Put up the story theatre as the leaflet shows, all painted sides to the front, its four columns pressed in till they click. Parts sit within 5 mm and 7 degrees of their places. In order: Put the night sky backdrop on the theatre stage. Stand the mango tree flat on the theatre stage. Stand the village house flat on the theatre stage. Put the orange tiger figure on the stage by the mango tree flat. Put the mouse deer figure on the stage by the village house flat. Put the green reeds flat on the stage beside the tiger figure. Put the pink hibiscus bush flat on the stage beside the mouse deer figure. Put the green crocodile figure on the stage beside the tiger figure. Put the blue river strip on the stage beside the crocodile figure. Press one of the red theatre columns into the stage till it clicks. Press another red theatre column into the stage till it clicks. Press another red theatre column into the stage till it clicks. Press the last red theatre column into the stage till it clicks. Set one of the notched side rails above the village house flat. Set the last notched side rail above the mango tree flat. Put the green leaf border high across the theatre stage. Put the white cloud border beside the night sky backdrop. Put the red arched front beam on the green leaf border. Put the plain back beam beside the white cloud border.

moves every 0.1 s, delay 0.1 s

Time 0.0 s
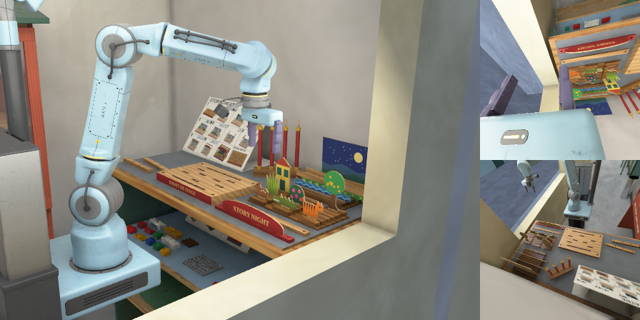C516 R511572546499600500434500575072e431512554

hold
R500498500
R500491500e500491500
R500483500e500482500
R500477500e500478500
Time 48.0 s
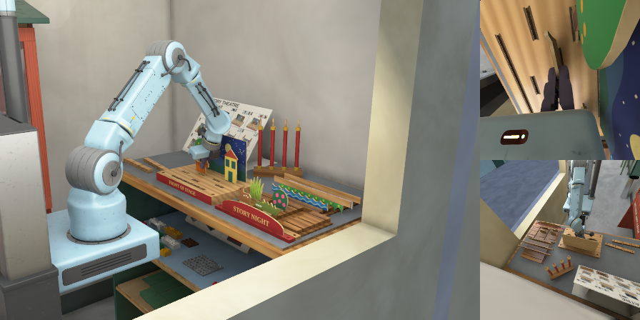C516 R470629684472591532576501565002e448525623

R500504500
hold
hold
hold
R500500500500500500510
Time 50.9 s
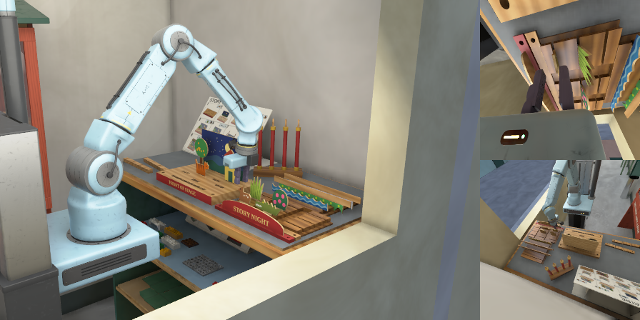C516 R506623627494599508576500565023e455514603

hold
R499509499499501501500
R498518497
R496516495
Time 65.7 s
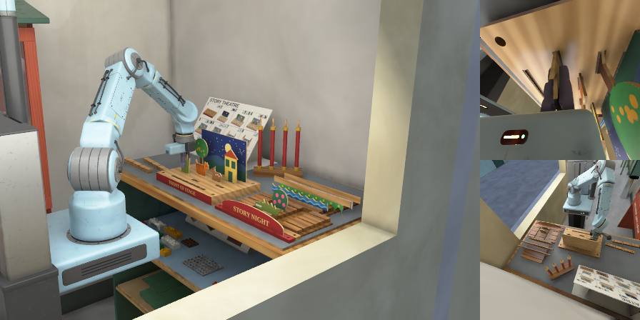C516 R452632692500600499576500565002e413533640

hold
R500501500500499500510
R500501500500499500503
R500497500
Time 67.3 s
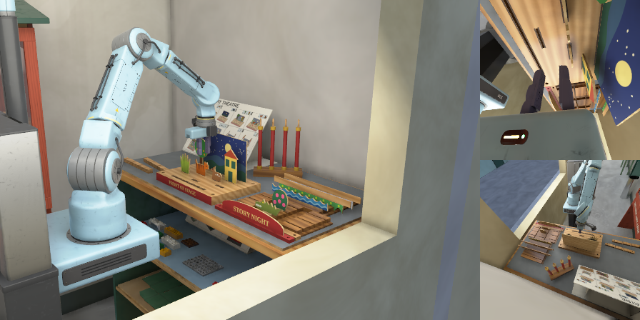C516 R477612668500600500576500565024e426517624

R539505461
R539505462
R539505463
R539505463
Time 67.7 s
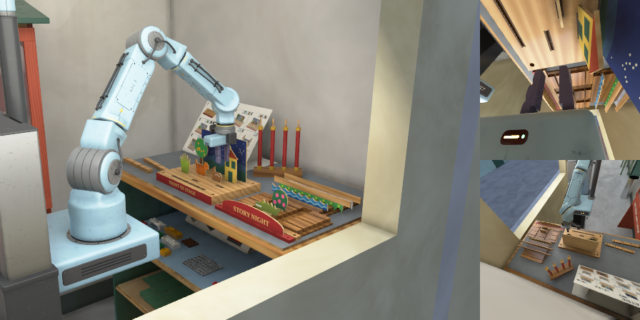C516 R495615651500600500576500565024e437516618

R538505462
R538505462
R538505463
R539505462
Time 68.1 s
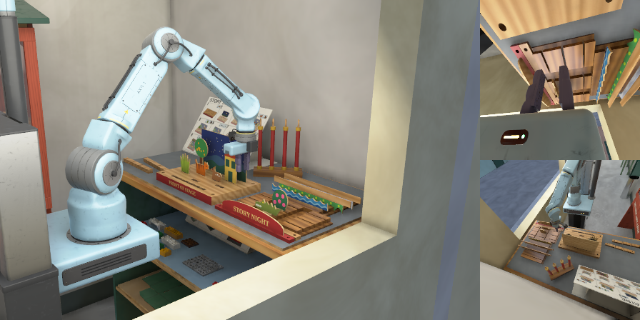C516 R512617635500600500576500565024e450517613

R539505462
R538505463
R536505464
R531504469
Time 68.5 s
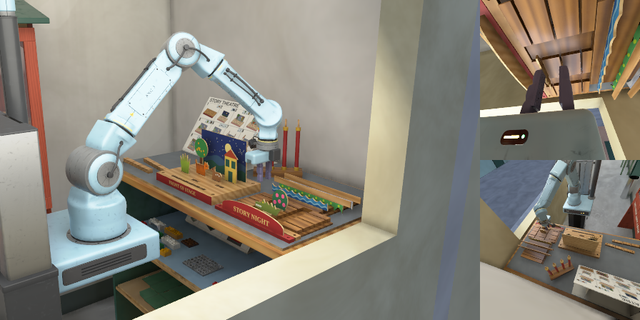C516 R528619618500600500576500565024e463521606

R525503475
R516502484
hold
R501500499
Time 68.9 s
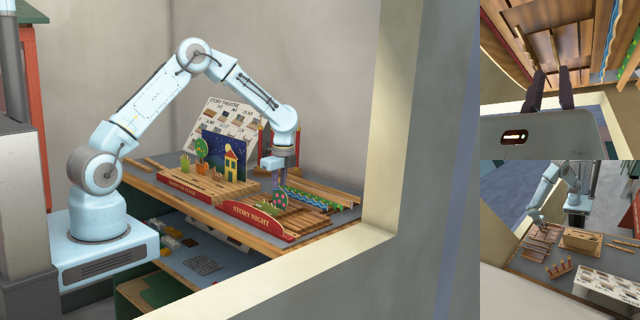C516 R536620611500600500576500565024e469523603

hold
hold
R500512500
R500524500
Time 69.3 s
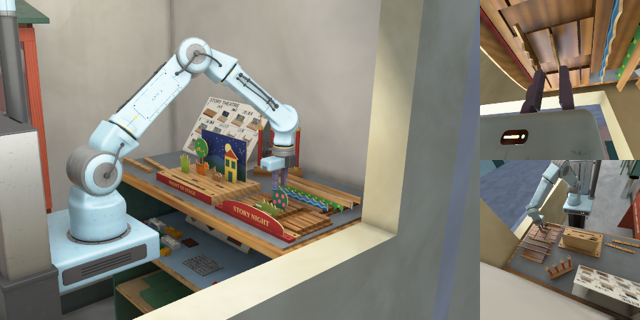C516 R536622611500600500576500565024e469524603

R500530500
R499527500501501501500
R496521497
R495513495500500500500
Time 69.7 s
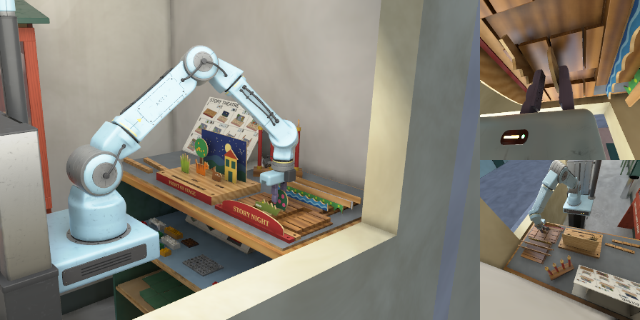C516 R535634610499600500577500564024e474529604

R495505496
R498502499
hold
R500500500500500500476
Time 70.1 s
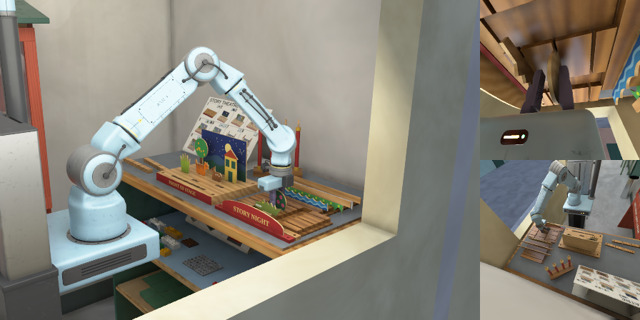C516 R534635609500600500576500565024e474529604

hold
hold
hold
hold
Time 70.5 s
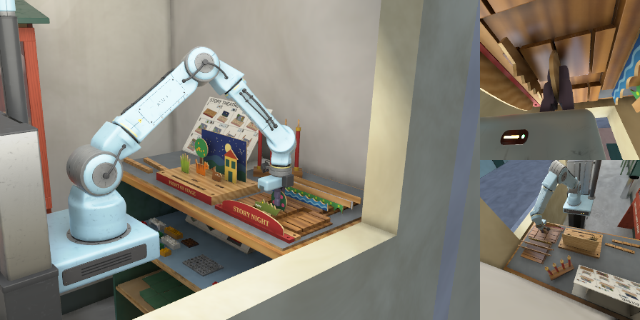C516 R534635609500600500576500565003e474529604

hold
hold
hold
R500490500
R500480500
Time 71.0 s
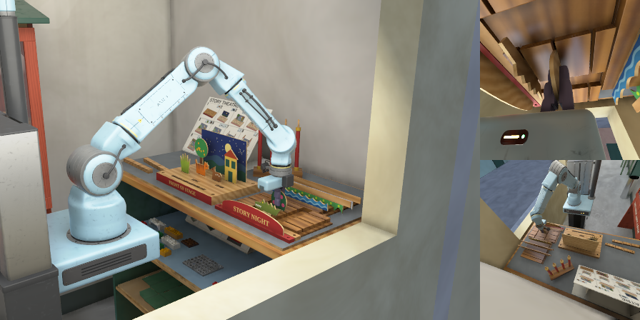C516 R534633609500600500576500565002e473528604

R499473501
R495472504501500499500
R482481514503500497500
R468493524504500495500
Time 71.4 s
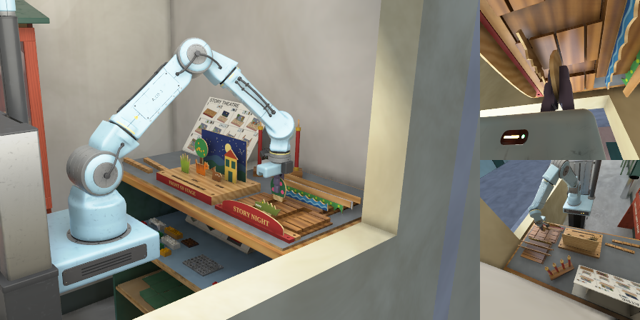C516 R530623612502600503576497565002e466521603

R462500529504500494500
R461501529505500494500
R461501529506500494500
R461501530506500494500
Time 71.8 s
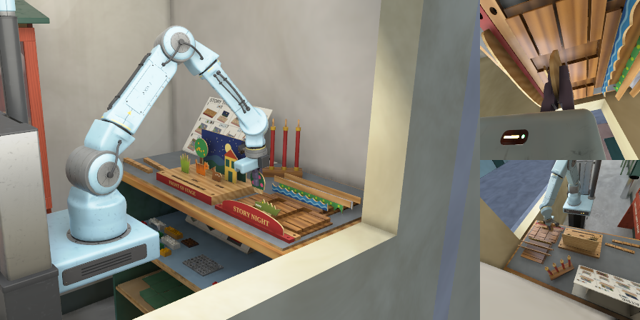C516 R513623625511599510575485564002e453513605

R462500530505500494500
R461500529505500494500
R461501529505500494500
R462501529506500495500
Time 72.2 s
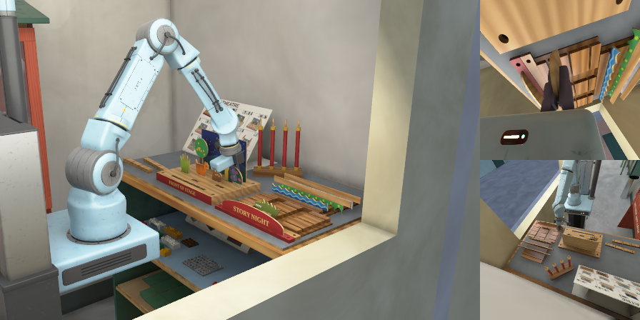C516 R496623638521596518573473562002e442509607

R463501528505500495500
R467501525505500495500
R476507518504500496500
R487513510502500498500
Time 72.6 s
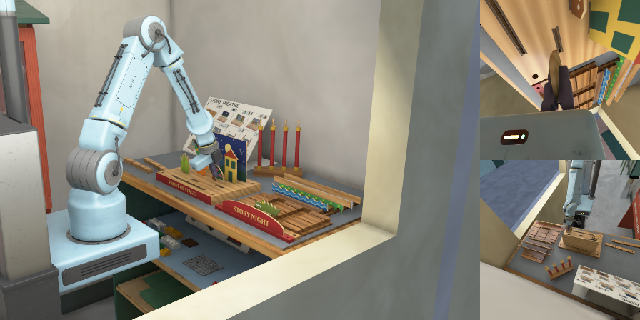C516 R482625648528593524571463560002e436508608

R494510504
hold
R500499500
hold
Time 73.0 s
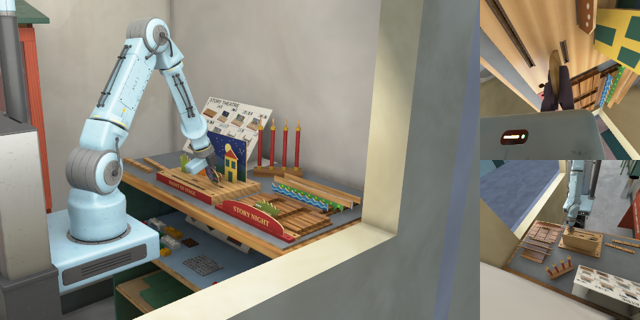C516 R481627649528593525571463560002e437509609

R501500501
R504501504
R507503507
R507505507
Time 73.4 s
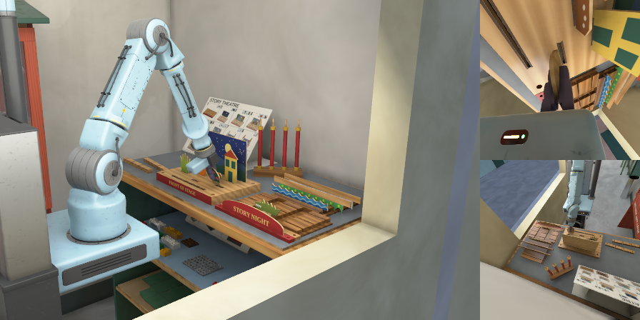C516 R482628651528593525571463560002e438510610

R505505505
R503504502
R501503500
R499501499
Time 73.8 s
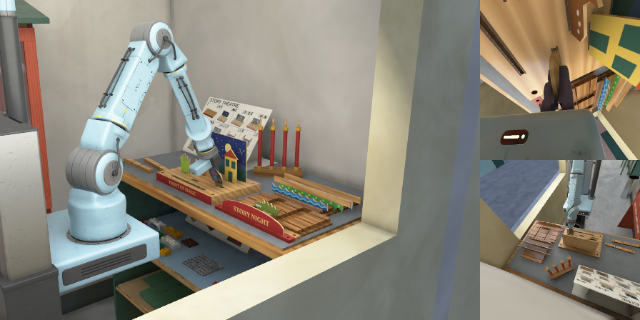C516 R484629652528593525571462560002e440511612

R498502499499500501500
R499502500496500504500
R501501502493499508500
R502500502492499509500
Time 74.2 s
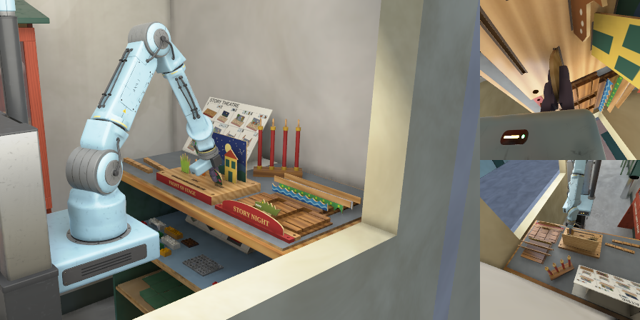C516 R484630652522596520573471562002e435513616

R502500502492500509500
R502500502492500509500e492514519
R502501502492500509500
R502501502492500509500
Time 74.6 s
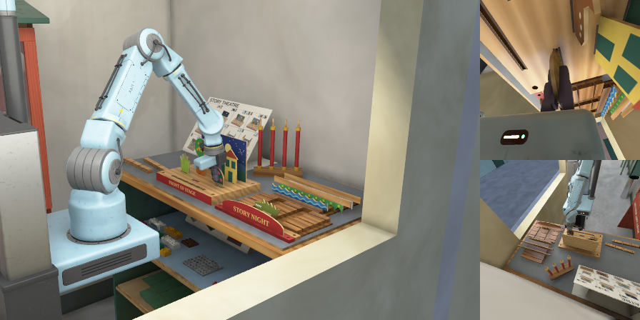C516 R485630653508599508575489565002e431519624

R503501501492500509500
R502504501495500506500
R501508501
R500508501
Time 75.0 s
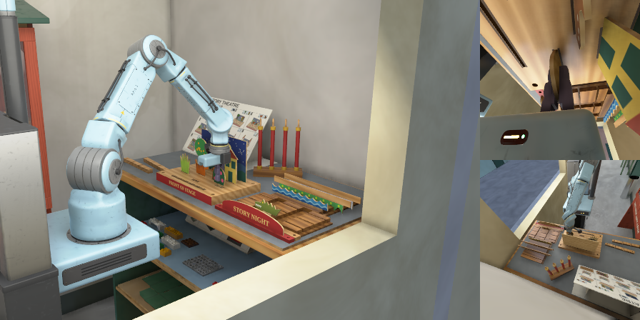C516 R486632654499600500576500565002e434523628

R500506500
R501504500
hold
hold
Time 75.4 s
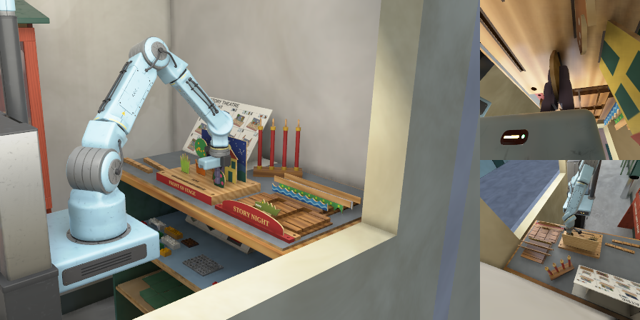C516 R486633654500600500576500565002e434524628

R500501500500500500510
R500501500500500500503
R501497501
R501491501
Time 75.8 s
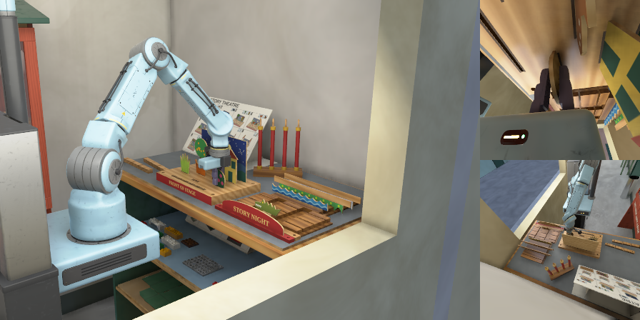C516 R486633654499600500576501565008e434524628

R501482500
R500471500
R502463497500500500514
R507458491
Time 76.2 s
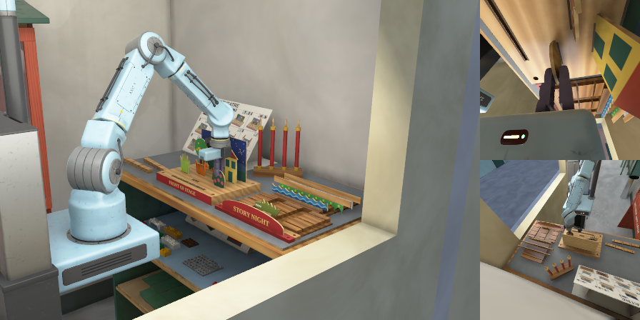C516 R486621653500600500576500565011e431518624

R515469481
R525490469
R531507462
R532512460
